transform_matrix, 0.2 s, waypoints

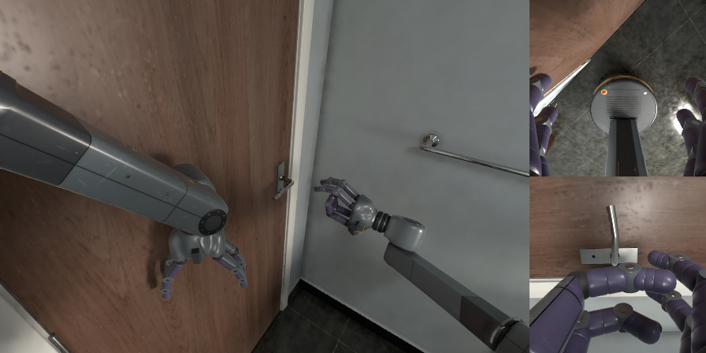R 772 -298 1028, 70 71 0, 0 0 100, 0, tips 22 35 125, 22 45 176, -22 45 176, -22 26 117. L 531 65 1022, 0 0 -100, 0 -100 0, 151, tips 22 88 176, 22 -88 176, -22 -88 176, -22 88 176. Camera 138 -14 1576, 81 -13 -57, -16 -99 0
right matrix: -0.711 -0.003 0.703 0.772 0.703 0.004 0.711 -0.298 -0.005 1.000 -0.001 1.028; gripper: 0.000; thumb: 0.022 0.035 0.125; index: 0.022 0.045 0.176; middle: -0.022 0.045 0.176; ring: -0.022 0.026 0.117
left matrix: 1.000 0.001 0.000 0.531 0.001 -1.000 0.001 0.065 0.000 -0.001 -1.000 1.022; gripper: 0.151; thumb: 0.022 0.088 0.176; index: 0.022 -0.088 0.176; middle: -0.022 -0.088 0.176; ring: -0.022 0.088 0.176

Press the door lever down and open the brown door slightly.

right matrix: -0.713 -0.001 0.702 0.772 0.702 0.006 0.713 -0.298 -0.005 1.000 -0.003 1.007; thumb: 0.022 0.036 0.124; index: 0.022 0.044 0.176; middle: -0.022 0.044 0.176
left matrix: 1.000 0.000 0.000 0.531 0.000 -1.000 0.001 0.064 0.000 -0.001 -1.000 1.001
